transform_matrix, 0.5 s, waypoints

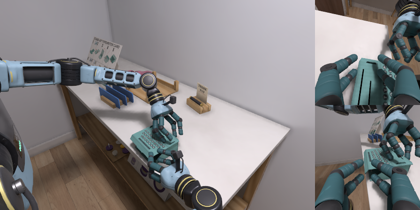R 426 -102 75, 12 98 -17, 99 -13 -6, 14, tips 19 -15 131, 19 15 131, -19 15 131, -19 -15 131. L 537 -59 81, -9 -71 -70, -98 -6 18, 41, tips 19 29 131, 19 -28 131, -19 -30 131, -19 30 131. Base. Camera 166 -427 528, 54 66 -52, 77 -64 -2
right matrix: 0.083 0.989 0.122 0.426 0.162 -0.134 0.978 -0.102 0.983 -0.061 -0.172 0.075; gripper: 0.014; thumb: 0.019 -0.015 0.131; index: 0.019 0.015 0.131; middle: -0.019 0.015 0.131; ring: -0.019 -0.015 0.131
left matrix: 0.166 -0.982 -0.087 0.537 -0.706 -0.057 -0.706 -0.059 0.688 0.178 -0.703 0.081; gripper: 0.041; thumb: 0.019 0.029 0.131; index: 0.019 -0.028 0.131; middle: -0.019 -0.030 0.131; ring: -0.019 0.030 0.131
base: 0.000 0.000 0.000

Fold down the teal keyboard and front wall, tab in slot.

right matrix: -0.310 0.931 0.193 0.419 0.329 -0.086 0.940 -0.097 0.892 0.355 -0.280 0.082; gripper: 0.015
left matrix: 0.168 -0.983 -0.071 0.538 -0.704 -0.069 -0.707 -0.059 0.690 0.169 -0.704 0.079; thumb: 0.019 0.028 0.131; middle: -0.019 -0.021 0.129; ring: -0.019 0.011 0.127
base: 0.000 0.001 0.000
